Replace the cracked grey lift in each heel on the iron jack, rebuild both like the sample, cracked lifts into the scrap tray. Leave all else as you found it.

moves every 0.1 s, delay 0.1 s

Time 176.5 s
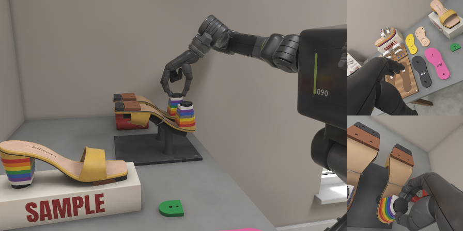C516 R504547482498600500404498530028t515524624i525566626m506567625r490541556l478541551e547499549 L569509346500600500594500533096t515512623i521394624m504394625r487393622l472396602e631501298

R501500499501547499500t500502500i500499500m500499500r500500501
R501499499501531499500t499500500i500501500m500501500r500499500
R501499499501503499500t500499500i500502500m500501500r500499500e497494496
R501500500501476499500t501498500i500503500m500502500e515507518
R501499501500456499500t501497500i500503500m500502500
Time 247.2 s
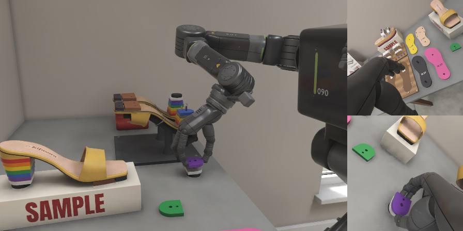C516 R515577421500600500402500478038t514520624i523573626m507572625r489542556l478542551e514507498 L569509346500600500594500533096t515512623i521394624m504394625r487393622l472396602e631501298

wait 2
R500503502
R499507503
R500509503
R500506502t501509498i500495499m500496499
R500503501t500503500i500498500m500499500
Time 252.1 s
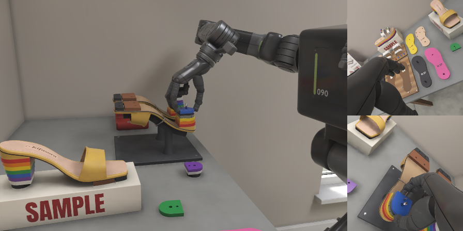C516 R510549453500600500402500478040t515519624i523575626m506574626r490540563l479539556e535500538 L569509346500600500594500533096t515512623i521394624m504394625r487393622l472396602e631501298

R501472497r500500497l501500498
R502478486r500500497l500500498
R503488475e485481474
R505502463r500501497l500500498
R506513456
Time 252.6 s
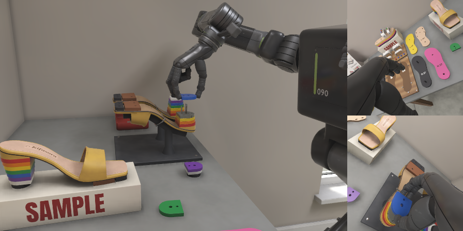C516 R512541444500600500402500478040t515519624i524574626m506573625r490540559l479539553e530493529 L569509346500600500594500533096t515512623i521394624m504394625r487393622l472396602e631501298

R507525455
R505532460r500501499l500501499
R505539467
R504543474e484517463
R503545482r499501499l500501499e488519471
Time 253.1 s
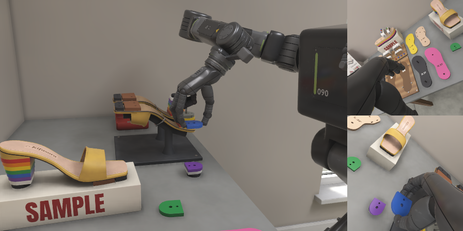C516 R515559424500600501402500478040t515519624i524574626m506573625r490541557l479540552e518497505 L569509346500600500594500533096t515512623i521394624m504394625r487393622l472396602e631501298

R502543488
R502535495
R501524499
R501511501
hold
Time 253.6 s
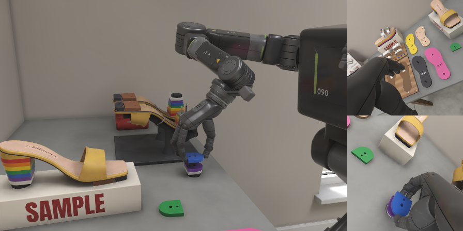C516 R515575421500600500402500478040t515519624i524574626m506573625r490542556l478541551e515505499 L569509346500600500594500533096t515512623i521394624m504394625r487393622l472396602e631501298

R501499501
hold
R500500501
R500503502
R500507503
R500508503
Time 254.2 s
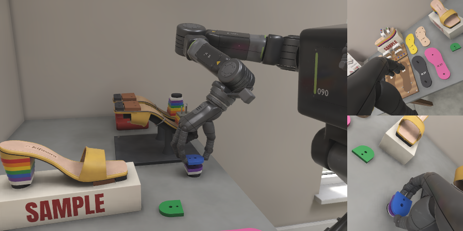C516 R515576421500600500402500478040t515519624i524574626m506573625r490542556l478541551e515506499 L569509346500600500594500533096t515512623i521394624m504394625r487393622l472396602e631501298

R500506502t501509499i500495499m500496499r500501500
R500503501t500503500i500498500m500499500
Rt500499500i500501500m500501500r500499500
Rt500499500i500502500r500499500
Rt500499500i500502500m500502500
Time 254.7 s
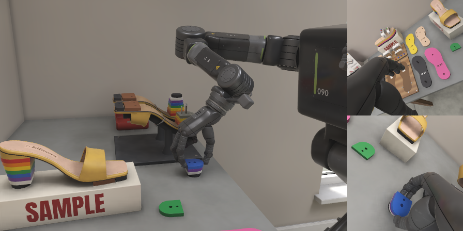C516 R515579421500600500402500478043t515517625i524575626m506575625r490541556l478541551e514508499 L569509346500600500594500533096t515512623i521394624m504394625r487393622l472396602e631501298

Rt500498500i500503500m500503500
Rt500495500i500506500m500506500r500500501l500499501
Ri500506500m500506500r500498503l501498503
Rr500499506l501499505
hold
Rr500500503l500500502
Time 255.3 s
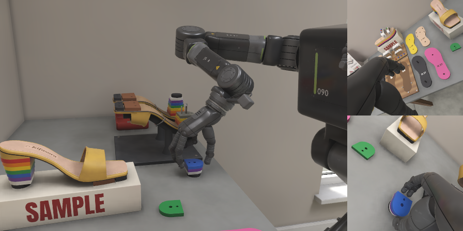C516 R515579421500600500402500478055t515512625i524582626m507582625r490540561l479539555e514508499 L569509346500600500594500533096t515512623i521394624m504394625r487393622l472396602e631501298

Rr500500502l500500502
Rr500500502
Rr500500502l500500502
Rr500500502l500500502
R500497501t500498500i500501500m500502500r500500502
R500488501l501500501
R500475502e503483504
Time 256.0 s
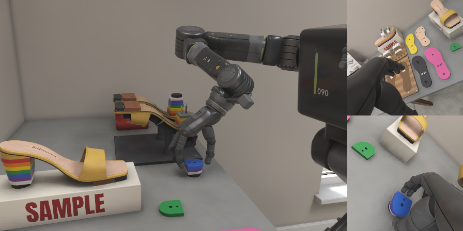C516 R515578421500600500402500478057t515511625i524583626m507583625r490540566l478539559e515507499 L569509346500600500594500533096t515512623i521394624m504394625r487393622l472396602e631501298

R500461506e506474510
R500452510
R499449518
R498451525
R496455533
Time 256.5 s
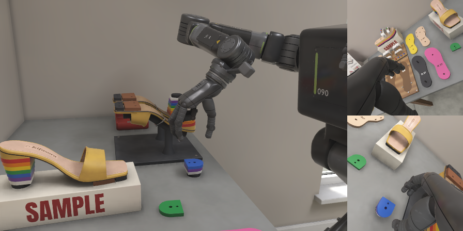C516 R514557426500600500402500478059t515510625i524583626m507584625r490540566l479539559e520495510 L569509346500600500594500533096t515512623i521394624m504394625r487393622l472396602e631501298

R495461539e524488546
R495471545e528496550
R495480547e530505550
R495494540
R496505531
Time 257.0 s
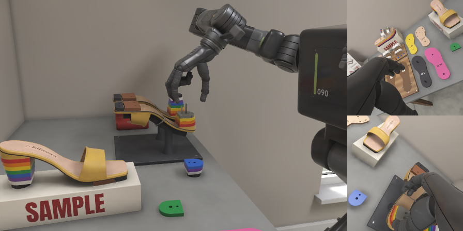C516 R511541447500600500402500478059t515510625i524583626m507584625r490540566l479539559e533495534 L569509346500600500594500533096t515512623i521394624m504394625r487393622l472396602e631501298

R498515517
R499519506
R500520500
R500520499t500503500i500498500m500497500
R500519500t500505500i500496500m500495500
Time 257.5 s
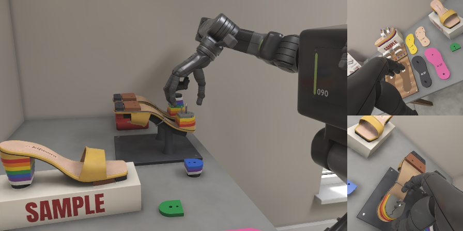C516 R511550453500600500403500478059t515510625i524583626m507584625r490540566l479539559e535501538 L569509346500600500594500533096t515512623i521394624m504394625r487393622l472396602e631501298

R500516500i500496500m500495500
R501510501t500504500i500495500m500495500
Rt500504500i500494500m500495500
Rt500504500i500494500m500495500
R500499500t500504500i500498500m500499500
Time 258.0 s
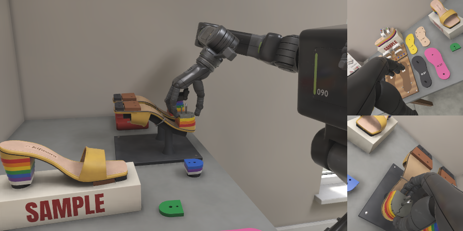C516 R511555453500600500403500478045t515516625i524577626m507576626r490540566l479539559e534503538 L569509346500600500594500533096t515512623i521394624m504394625r487393622l472396602e631501298

Rt500502499i500497499m500499499
Rt500506499i499495499m500497499r500500499l500500499
Rt501511499i499493499m500494499r500500497l500500497
Rt501512498
Rt501512498i499492499m499494499r500500497l501500497
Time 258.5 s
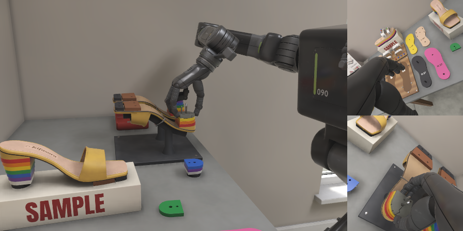C516 R511555453500600500402500478043t515518625i524575626m507575625r490540563l479539557e534503538 L569509346500600500594500533096t515512623i521394624m504394625r487393622l472396602e631501298

R501499500r500500497
Rl501501498
Rr500500497l500500498
hold
Rr500501497l500500498
R501493500
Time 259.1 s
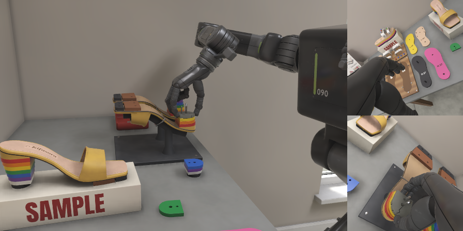C516 R511555453500600500402500478043t515518624i523575626m506575625r490540559l479540553e534503538 L569509346500600500594500533096t515512623i521394624m504394625r487393622l472396602e631501298

R501482500e503489501
R500472500m500494498r500501498l500501499
R500468501
R496471508
R489477519r499502499l500501499
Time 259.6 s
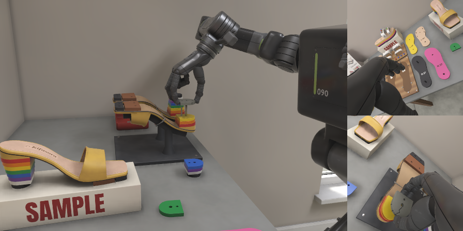C516 R510543454500600500402500478043t515517624i523575626m506575625r490542556l478541551e537498539 L569509346500600500594500533096t515512623i521394624m504394625r487393622l472396602e631501298

R480486532
R474495543
R471503549
R470507549
R470509548
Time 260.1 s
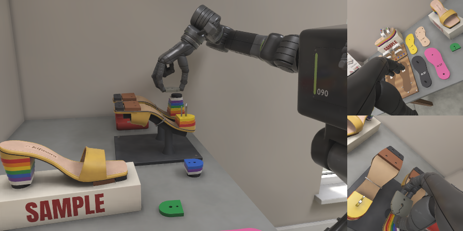C516 R497541475500600500403500478043t515517624i523575626m506575625r490543556l478542551e550507553 L569509346500600500594500533096t515512623i521394624m504394625r487393622l472396602e631501298

R471511548
R471513548
R471514547
R471515547
R471516546
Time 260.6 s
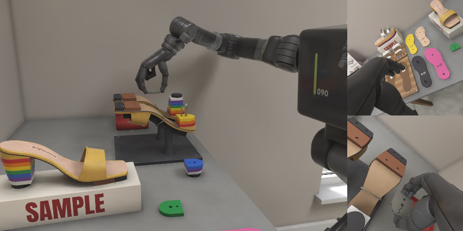C516 R481548500500600500403500478043t515517624i523575626m506575625r490543556l478542551e561514559 L569509346500600500594500533096t515512623i521394624m504394625r487393622l472396602e631501298

R471517545
R471519546
R472521545
R473522544
R475525541t500512498i500493499m500495499
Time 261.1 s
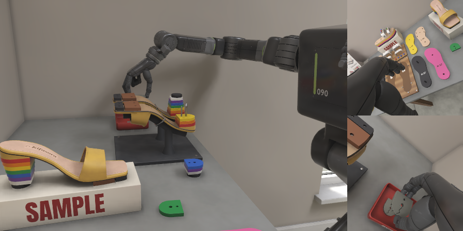C516 R466559523500600500403500478043t515517624i523575626m506575625r490543556l478542551e562515559 L569509346500600500594500533096t515512623i521394624m504394625r487393622l472396602e631501298

R476528538
R482528528500499500500e489498496
R489524516e492498497
R496515506e496499499
Re499500500
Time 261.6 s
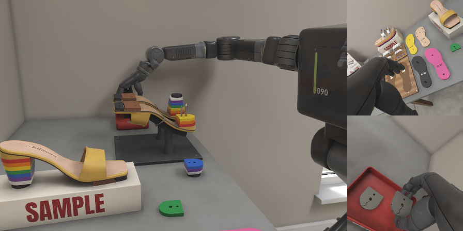C516 R458572536501600500403500477043t514517624i524575626m506575625r490543556l478542551e557515557 L569509346500600500594500533096t515512623i521394624m504394625r487393622l472396602e631501298

hold
hold
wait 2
R500499499
R500499498
hold
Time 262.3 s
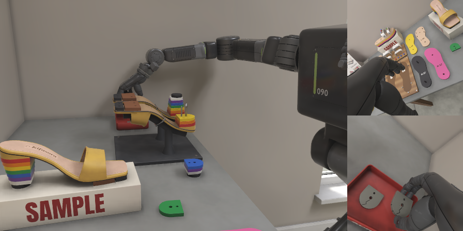C516 R458573536500600500403500477043t514517624i524575626m506575625r490543556l478542551e557514557 L569509346500600500594500533096t515512623i521394624m504394625r487393622l472396602e631501298

hold
hold
R503507500
R505516500
R505522500
R502520499
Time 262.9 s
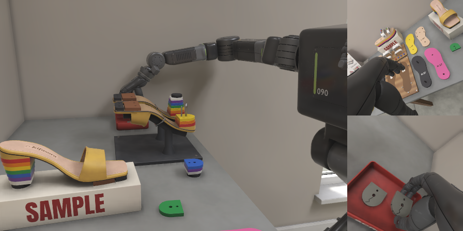C516 R459578536500600500403500477043t514517624i524575626m506575625r490543556l478542551e557515557 L569509346500600500594500533096t515512623i521394624m504394625r487393622l472396602e631501298

R500515499
R500510499t501509499i499495499m500496499
Rt500503500i500498500m500499500
Rt500499500i500501500m500501500
Rt500499500i500502500
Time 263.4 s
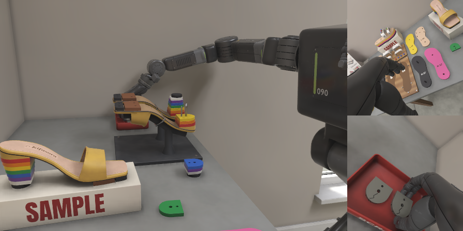C516 R459583536500600500403500477044t514516624i524575626m506575625r490543556l478542551e556516557 L569509346500600500594500533096t515512623i521394624m504394625r487393622l472396602e631501298

Rt500499500i500502500m500502500
Rt500498500i500503500m500503500
Rt500497500i500504500m500504500
Ri500504500
Rt500499500i500504500
Ri500502500
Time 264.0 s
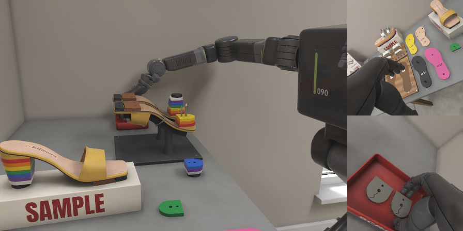C516 R459583536500600500403500477053t514513624i524580626m506580625r490543556l478542551e556516557 L569509346500600500594500533096t515512623i521394624m504394625r487393622l472396602e631501298

Ri500499500
Ri500499500
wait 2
R500489499
R501476499t500497500i500503500m500503500r500499502l500499501
R501464497500497500500t501498500r501496503l501497503
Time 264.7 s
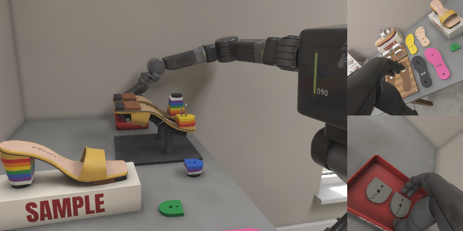C516 R459581536500600500403500477053t514513624i524581626m506580625r490543556l478542551e557516557 L569509346500600500594500533096t515512623i521394624m504394625r487393622l472396602e631501298

R502457493500494500500r500499505l500499504
R505453483500490500500r500499504l501499503
R507453473500488500500r500501505l500501504
R509457464500487500500l501499504
R511463458500488500500r500500503l501499504
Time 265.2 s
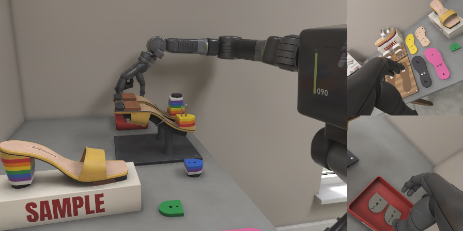C516 R462557526500600500408500461058t515511624i524583626m506583625r490541563l478540557e558514558 L569509346500600500594500533096t515512623i521394624m504394625r487393622l472396602e631501298

R513469452500488500500r500500502
R513474450500488500500l500500501
R513478449500487500500r500499501e488489493 Le500500501
R514482448500487499500
R514484446500488499500
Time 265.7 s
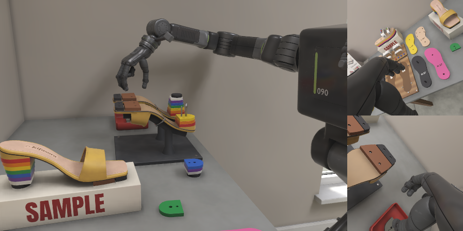C516 R468545503500600500418500443058t515511624i524583626m506583625r490540566l479539559e555511556 L569509346500600500594500533096t515512623i521394624m504394625r487393622l472396602e631501298

R515488446500488500500
R514490446500488500500
R515491445499487500500e481488485 Le500501500
R515493445499487500500e480485482
R514495446500487500500
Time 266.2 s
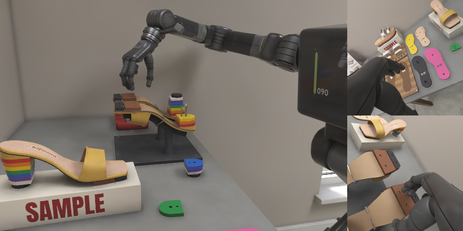C516 R476539472500600500434500425058t515511624i524583626m506583625r490540566l479539559e544504547 L569509346500600500594500533096t515512623i521394624m504394625r487393622l472396602e631501298

R514497445500488500500
R515499445500488500500
R515501445499488500500
R515503445499487500500e477491470
R515504446499487500500e478490468
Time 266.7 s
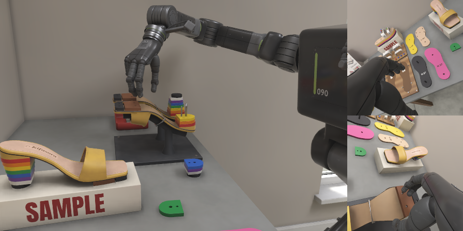C516 R484540444500600500453500412058t515511624i524583626m506583625r490540566l479539559e531499533 L569509346500600500594500533096t515512623i521394624m504394625r487393622l472396602e631501298

R515505447500488500500
R515509446500488500500
R515511446499488500500
R514513447499488500500
R514515449500488500500e483504458
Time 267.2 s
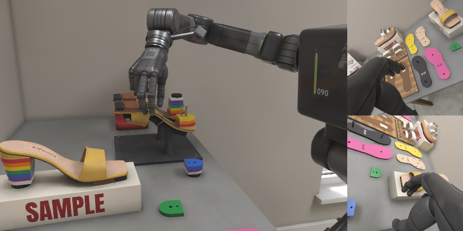C516 R492545416500600500473500404058t515511624i524583626m506583625r490540566l479539559e520498513 L569509346500600500594500533096t515512623i521394624m504394625r487393622l472396602e631501298

R514518450500487500500e485504455
R514521451499487500500e487509455
R513527454499488501500e489516457
R513531457499488501500e492519459
R511537462499488500500
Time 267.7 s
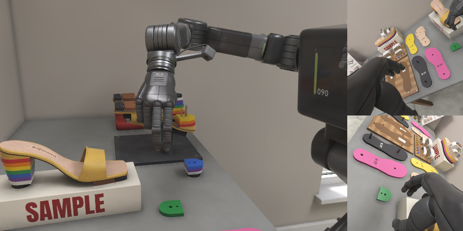C516 R498558390500600501496501400058t515511624i524583626m506583625r490540566l479539559e514504490 L569509346500600500594500533096t515512623i521394624m504394625r487393622l472396602e631501298

R509540468499488500500
R506540478499489500500
R504536488499491501500
R502526496500494501500
R502515500
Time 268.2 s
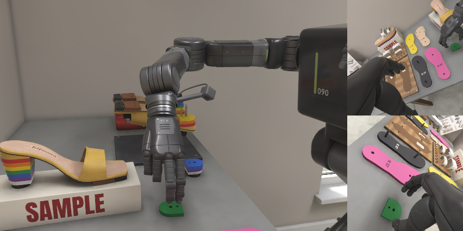C516 R501577379500600500513500401058t515511624i524583626m506583625r490540566l479539559e513518478 L569509346500600500594500533096t515512623i521394624m504394625r487393622l472396602e631501298

R501505501500499500500e500501498
R501501501
hold
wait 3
R500499502
R500499503
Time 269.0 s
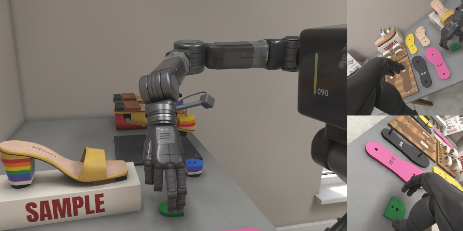C516 R501579379500600500514500401058t515511624i524583626m506583625r490540566l479539559e513518477 L569509346500600500594500533096t515512623i521394624m504394625r487393622l472396602e631501298

hold
hold
hold
R501507502
R501514503
R501516503
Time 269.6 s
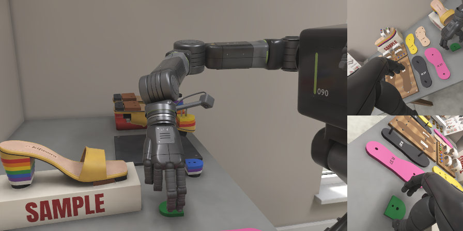C516 R502581380500600500514500401058t515511624i524583626m506583625r490540566l479539559e513520478 L569509346500600500594500533096t515512623i521394624m504394625r487393622l472396602e631501298

R500510502
R501505501
hold
hold
Rt500503500i500497500m500497500
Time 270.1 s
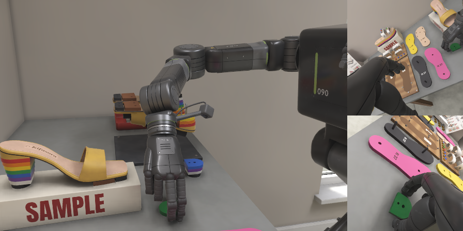C516 R501584380500600500514500401057t515511624i524583626m506582625r490540566l479539559e513522478 L569509346500600500594500533096t515512623i521394624m504394625r487393622l472396602e631501298

Rt500505500i500495500m500495500
hold
Rt500504500i500495500m500495500
Rt500504500i500495500m500495500
Rt500504500i500495500m500495500
Rt500499500i500495500m500501500
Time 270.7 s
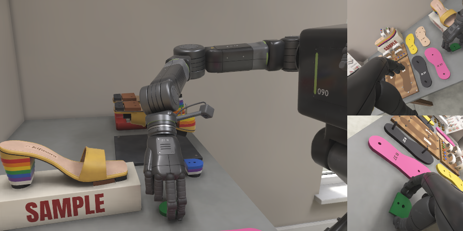C516 R502584380500600500514500401047t515515625i524579626m506576625r490540566l479539559e513522478 L569509346500600500594500533096t515512623i521394624m504394625r487393622l472396602e631501298

Ri500494500m500501500
Ri500494500
Ri500494500
Rt500502500i499498499
Rt500507499i499496499m500497499r500500499l500500499
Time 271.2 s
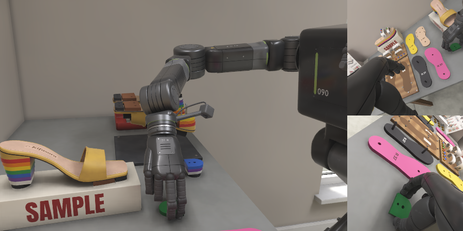C516 R502584380500600500514500401046t515514625i524575626m506576625r490540566l479539559e513522478 L569509346500600500594500533096t515512623i521394624m504394625r487393622l472396602e631501298

Rr500500497l501500498
Rl501500497
Rt501505500r500500497
Rr500500497l500501498
Rr500501498l500501498
R500499502
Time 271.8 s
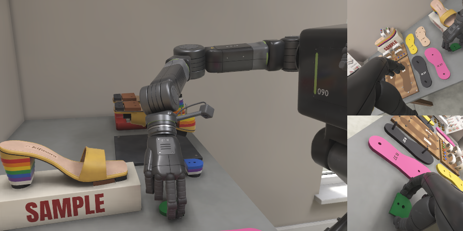C516 R502584380500600500514500401044t515516624i524575626m506575625r490540561l479539556e513522478 L569509346500600500594500533096t515512623i521394624m504394625r487393622l472396602e631501298

R500495502
R500490502500502500500
R501481505499510500500
R502474509500520500500r499501499e499466514
R503471516500528501500
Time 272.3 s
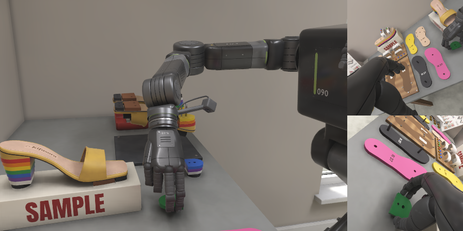C516 R501580381500600500505500400044t515515625i524574626m506575625r490541561l479540555e513519480 L569509346500600500594500533096t515512623i521394624m504394625r487393622l472396602e631501298

R503472521500532500500
R504474526500535500500
R504475528500536499500
R504476528500537499500
R503477529500537500500
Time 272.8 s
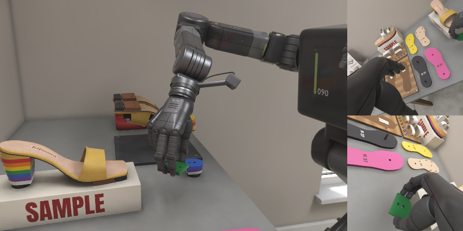C516 R503565395500600500443500418044t515515625i524574626m506575625r490541560l479540555e515496492 L569509346500600500594500533096t515512623i521394624m504394625r487393622l472396602e631501298

R504477530500537500500e507479509
R504478532500537500500e507479507
R504479532500537500500e507480502
R505481532501537499500e506482501
R505481533501537499500e507481498
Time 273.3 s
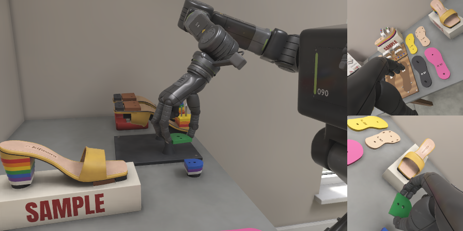C516 R505554410499600499405499469044t515515625i524574626m506575625r490541560l479540555e519486495 L569509346500600500594500533096t515512623i521394624m504394625r487393622l472396602e631501298

R505482533501537499500
R505483533501536499500
R505483533501536499500
R505484534501537499500e505489500
R505485535501537499500e507486501
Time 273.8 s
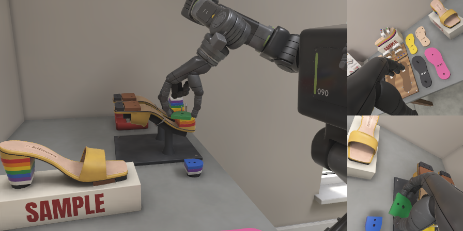C516 R507546427499600499406500533044t515515625i524574626m506575625r490541560l479540555e522480496 L569509346500600500594500533096t515512623i521394624m504394625r487393622l472396602e631501298

R505486535501536499500e512478501
R505487535500537499500e517471501
R506488536500537499500e517475503
R506491536500537499500e516478504
R505498534501535499500e510487505
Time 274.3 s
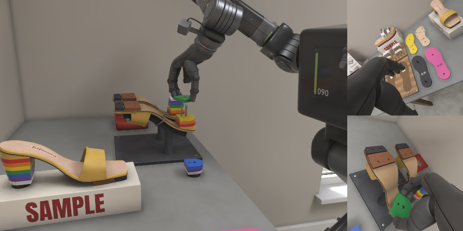C516 R509540445499600499444500583044t515515625i524574626m506575625r490541560l479540555e529468498 L569509346500600500594500533096t515512623i521394624m504394625r487393622l472396602e631501298

R504503530501532499500e504496506
R503510520500524499500e498505504
R501511509500514499500
R500508503
hold
